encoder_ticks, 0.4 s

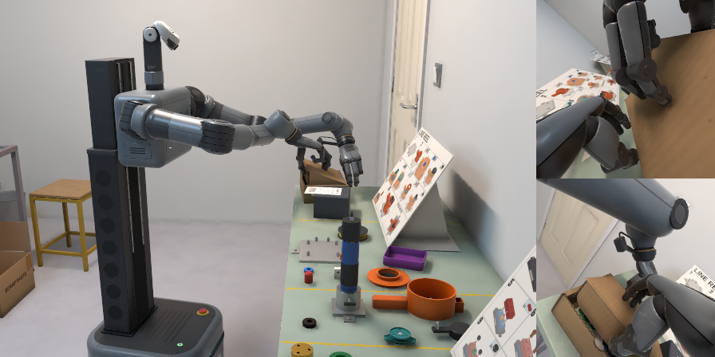R joints 79 33 -80 103 38 -61 69, 586 127 99, 17 4 -99, 85 50 16, 63, tips 16 8 123, 27 88 124, 6 86 124, -13 40 67. L joints 52 38 -30 71 84 -66 -51, 717 149 54, 19 -11 -97, -31 93 -17, 35, tips 18 -21 123, 26 -73 125, 6 -73 125, -13 -40 67. Torso joints 539. Base. Camera 867 -1695 582, -23 93 -27, 97 24 0
2946,2427,1134,3219,2478,1351,2833,63,16,8,123,27,88,124,6,86,124,-13,40,67,2640,2479,1704,2850,3008,1301,1464,35,18,-21,123,26,-73,125,6,-73,125,-13,-40,67,539,0,0,2048

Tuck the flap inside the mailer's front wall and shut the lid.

2974,2405,1155,3166,2663,1331,2750,51,16,13,123,26,77,124,6,83,124,-13,41,67,2640,2477,1703,2846,3008,1302,1460,36,17,-21,123,26,-73,125,6,-73,125,-13,-41,67,541,0,0,2048
